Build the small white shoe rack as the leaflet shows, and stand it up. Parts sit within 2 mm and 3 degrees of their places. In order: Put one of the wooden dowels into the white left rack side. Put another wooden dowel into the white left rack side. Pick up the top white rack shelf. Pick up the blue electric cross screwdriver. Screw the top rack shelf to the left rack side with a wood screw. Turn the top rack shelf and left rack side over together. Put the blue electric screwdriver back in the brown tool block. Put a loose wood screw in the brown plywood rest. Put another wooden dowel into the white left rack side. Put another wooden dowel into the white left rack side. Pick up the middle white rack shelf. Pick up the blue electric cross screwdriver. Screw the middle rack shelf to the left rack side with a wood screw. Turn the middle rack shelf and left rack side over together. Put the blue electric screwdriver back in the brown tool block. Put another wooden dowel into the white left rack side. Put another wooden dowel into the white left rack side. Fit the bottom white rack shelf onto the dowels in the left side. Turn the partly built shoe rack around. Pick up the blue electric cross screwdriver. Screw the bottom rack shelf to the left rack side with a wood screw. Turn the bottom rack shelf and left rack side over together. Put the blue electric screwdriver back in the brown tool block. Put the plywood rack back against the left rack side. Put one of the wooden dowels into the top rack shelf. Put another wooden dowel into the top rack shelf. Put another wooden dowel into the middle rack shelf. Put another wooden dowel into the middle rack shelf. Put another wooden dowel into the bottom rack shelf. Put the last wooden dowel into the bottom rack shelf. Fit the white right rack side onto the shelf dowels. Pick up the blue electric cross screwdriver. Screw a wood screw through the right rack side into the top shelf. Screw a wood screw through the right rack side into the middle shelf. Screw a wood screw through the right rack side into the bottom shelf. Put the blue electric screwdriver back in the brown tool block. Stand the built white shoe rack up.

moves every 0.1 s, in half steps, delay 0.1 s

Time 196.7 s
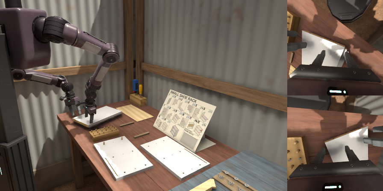C518 R402663600482596522439471574066e452540551 L374664623526596487414529542064e295574589

hold
hold
hold
L500498500
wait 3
R500502498502500500500 L500500498
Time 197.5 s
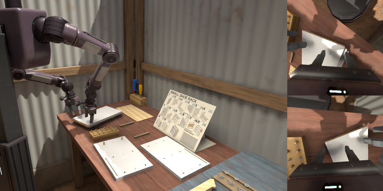C518 R402663600482596522439471574066e452540551 L374664623526596487414529542064e296574589

R500508500 L500506498
R502516498 L500514498
R500520498 L498520500
R498520500e485512510 L500520498
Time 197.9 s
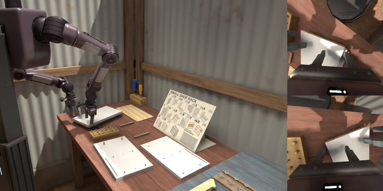C518 R402667600481596523439471574066e451542551 L374667623526596487414529542064e297574589

R494516503e486510512 L503516494
R491508505e487508510 L507508491
R489502506e489506508 L509500491
R487498508e489504510 L511498488
